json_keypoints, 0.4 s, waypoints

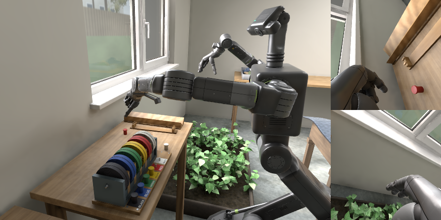R 331 -471 304, 0 0 -100, 91 -42 0, 96, tips 15 -12 123, 21 106 124, 4 106 125, -13 107 122, -28 104 102. L 669 24 149, 53 10 -84, -21 98 -1, 31, tips 15 -15 125, 15 -78 125, 7 -44 74, -10 -40 66, -21 -40 59. Base. Camera 191 988 534, 26 -91 -33, -96 -28 1
{"right": {"points": [331.5, -470.8, 424.4, 278.2, -446.4, 304.6, 383.5, -495.0, 304.1], "thumb": [14.9, -12.0, 123.1], "index": [21.1, 105.6, 124.2], "middle": [4.0, 106.3, 125.3], "ring": [-12.5, 106.7, 121.6], "little": [-28.1, 104.4, 102.2]}, "left": {"points": [606.2, 11.8, 250.6, 664.1, 48.5, 148.9, 674.7, -1.1, 149.6], "thumb": [15.0, -15.1, 124.6], "index": [15.0, -78.1, 125.2], "middle": [6.5, -43.6, 74.4], "ring": [-10.1, -39.8, 66.2], "little": [-21.2, -39.5, 59.4]}, "base": [0.0, 0.0, 0.000]}

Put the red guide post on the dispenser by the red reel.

{"right": {"points": [330.7, -470.2, 425.0, 277.5, -445.7, 305.3, 382.8, -494.3, 304.7]}, "left": {"points": [644.3, -35.5, 184.9, 702.6, 6.0, 85.2, 715.4, -43.7, 85.3], "thumb": [16.1, -14.7, 124.6], "index": [15.0, -78.2, 125.2], "middle": [6.5, -43.6, 74.1], "ring": [-10.2, -39.7, 66.2], "little": [-20.9, -39.5, 59.5]}, "base": [0.2, 0.0, 0.000]}
